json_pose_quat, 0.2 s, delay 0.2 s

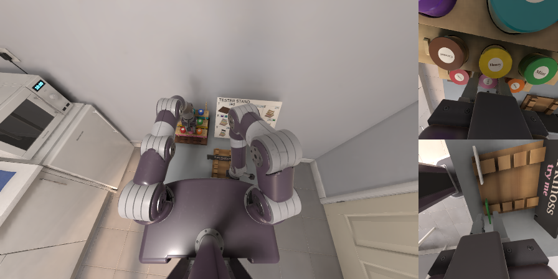R 227 -137 69, 0 0 -100, 100 -10 0, 22. L 571 132 89, 0 0 -100, -10 -100 0, 40. Base. Head 0 60. Camera 10 0 923, 50 0 -87, 0 -100 0
{"right": {"position": [0.227, -0.137, 0.069], "rotation": [0.000, -0.740, -0.673, -0.001], "gripper": 0.022}, "left": {"position": [0.571, 0.132, 0.089], "rotation": [0.002, -0.999, 0.049, 0.002], "gripper": 0.040}, "base": [0.000, 0.000, 0.000], "head": [0.001, 1.047]}

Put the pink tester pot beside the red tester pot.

{"right": {"position": [0.228, -0.137, 0.049], "rotation": [0.001, -0.743, -0.669, -0.001]}, "left": {"gripper": 0.034}}
